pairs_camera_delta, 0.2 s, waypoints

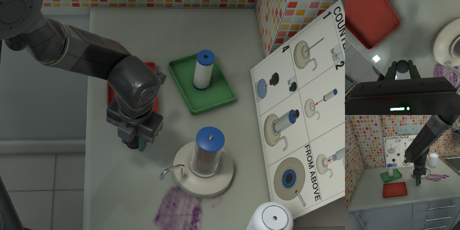R -85 59 1218, -7 53 85, 89 42 -19, 32. Camera 1122, 6 -52 -85

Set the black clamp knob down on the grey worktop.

position x=-1 y=+14 z=+23 rotation rx=+0.2 ry=+0.1 rz=-0.1 grip=-10
